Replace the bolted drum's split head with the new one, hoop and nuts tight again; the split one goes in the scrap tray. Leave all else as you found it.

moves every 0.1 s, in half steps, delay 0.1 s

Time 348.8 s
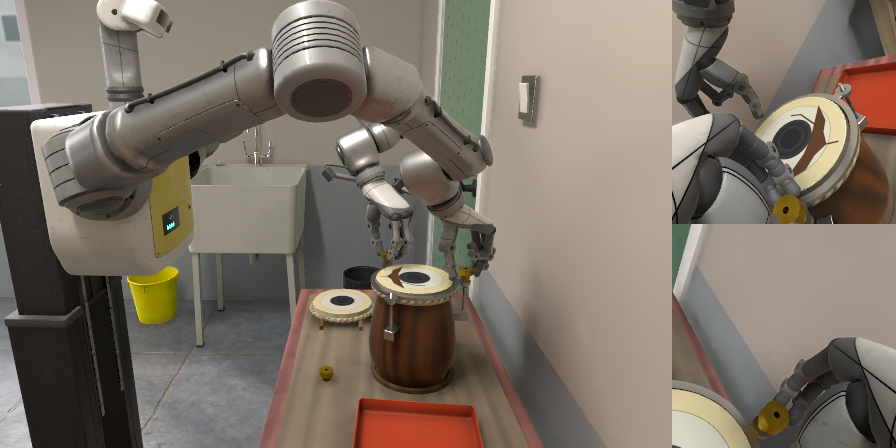C516 R557584475501600500589499545040t514525634i526580636m506583636r489544571e492490402 L525584499500600500431500572021t516468634i526432635m506430635r489453560e490495593

R508500537i500497500m500492499 Lt496490497
R531498506i500499500m500498500 Lt496490497i499505499
R539500475i500501500 Lt496490497
R537498451 Lt496490497m501504498
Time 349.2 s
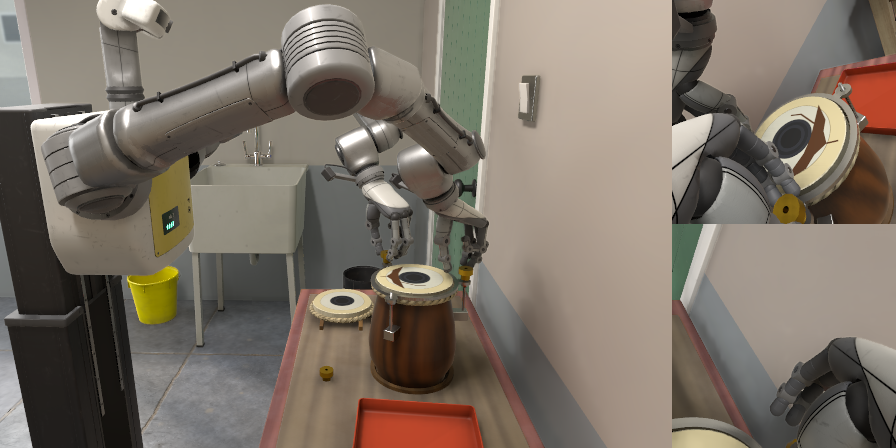C516 R560585481500600500589500546034t514525634i526575635m507576635r489544571e495495404 L525584499500600500431500573021t516468634i526431635m506430635r489453560e490495593

R523498439 Lt496490497
R507498439e489512457 Lt496490497
R483500462 Lt496490497
R461498493 Lt496490497
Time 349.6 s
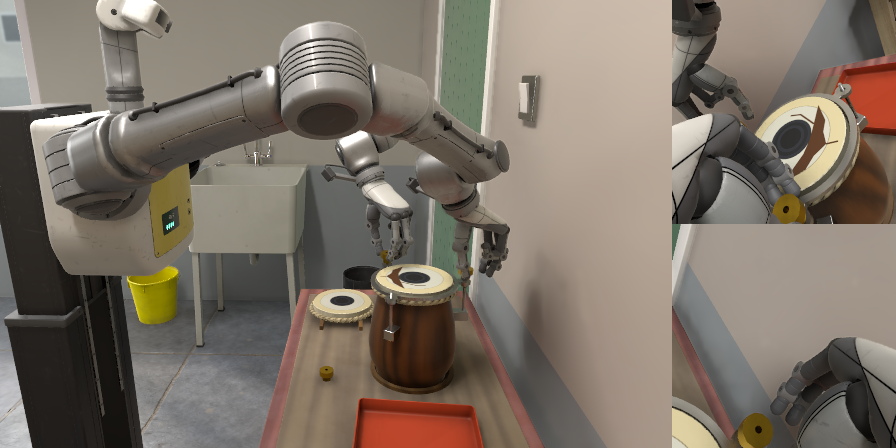C516 R564585469500600500589500546035t514525634i526576635m507576635r489544571e492496396 L525585499500600500431500572021t516468634i526432635m507430634r489453560e490495593

R454496523 Lt496489497
R457496549 Lt496489497
R467498564 Lt496489497
R487500558i500492499 Lt496489497m499503499
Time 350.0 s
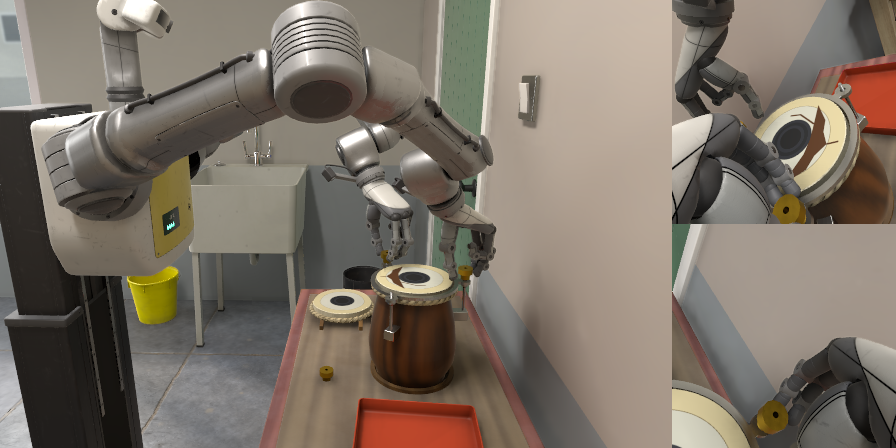C516 R557584475501600500589499546039t514525634i526579636m506580636r489544571e492490402 L525584499500600500431500572021t516468634i526432635m507430634r489453560e490495593

R510504537i500498500 Lt496489497
R533500506 Lt496490497
R539498475i500501500 Lt496490497m500504499
R536498449 Lt496490497
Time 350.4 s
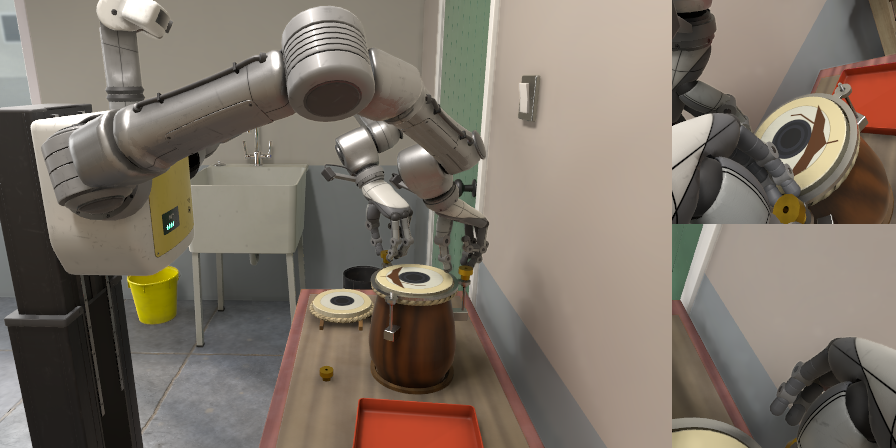C516 R561584481500600500589500546035t514525634i526576635m507576635r489544571e495495404 L525584499500600500431500573021t516468634i526432636m507430635r489453560e490495593

R521498439t500501500e495520460 Lt496490497
R505500443t501506499 Lt496490497
R493498461t500502500 Lt496490497
R492498483 Lt496490497
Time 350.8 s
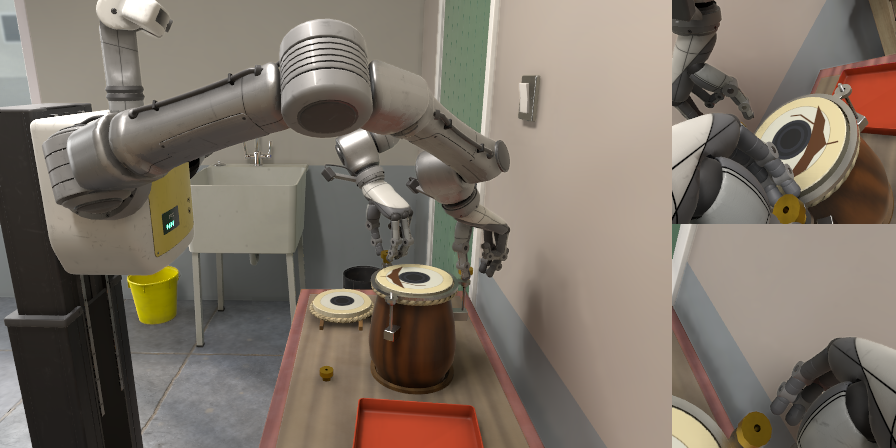C516 R564585469500600500589500546035t514525634i526576635m507576635r489544571e492497396 L525584499500600500431500573021t516468634i526432636m507430635r489453560e490494593

R494498497 Lt496490497
Lt496490497
Lt496490497
R486498504 Lt496490497
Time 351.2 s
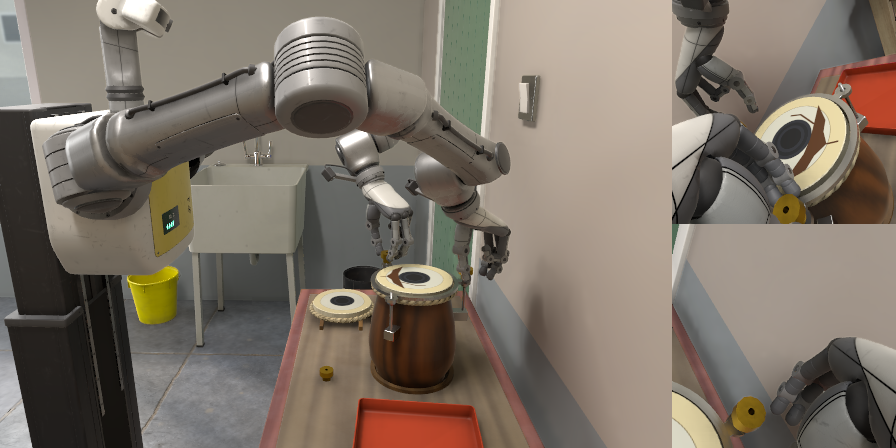C516 R564585468500600500589500546035t514525634i526576635m507576635r489544571e492497395 L525584499500600500431500572021t516468634i526432636m507430635r489453560e490494593

R467498510 Lt495490497
R457496527 Lt495490498
R459496549 Lt495490498
R469500562 Lt495490497
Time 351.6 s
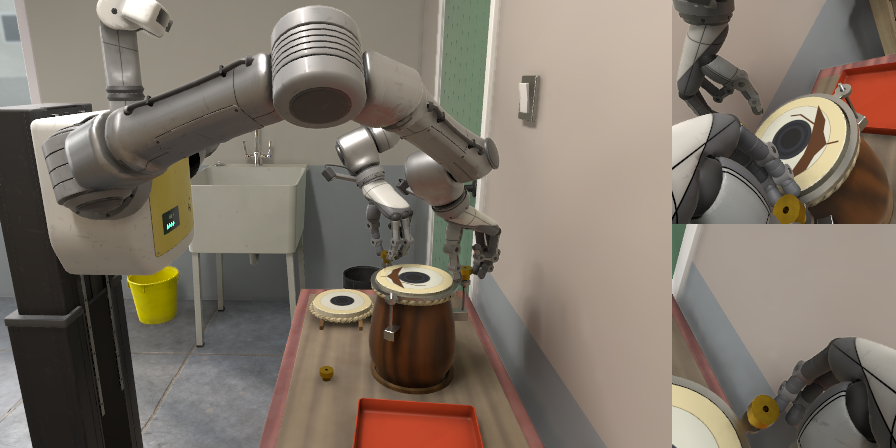C516 R558584472501600501589499545038t514525634i526582636m507576635r489544571e492491399 L525584499500600500431500572021t515468634i526432636m507430635r489453560e490494593

R487502558i500494500 Lt495489497
R510502537i500498500 Lt495489497
R531498506i499500500 Lt495490497
R539498475i500501500 Lt495490497
